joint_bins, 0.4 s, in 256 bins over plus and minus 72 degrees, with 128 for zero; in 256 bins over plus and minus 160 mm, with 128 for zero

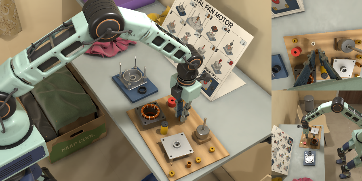R joints 18 55 3 80 -4 45 -14, 593 -165 42, 0 0 -100, 0 -100 0, 15. Torso joints 410. Base. Camera -60 -761 1092, 41 55 -73, 80 -59 0

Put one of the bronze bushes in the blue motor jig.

128 127 128 128 128 129 128 0 128 128 128 128
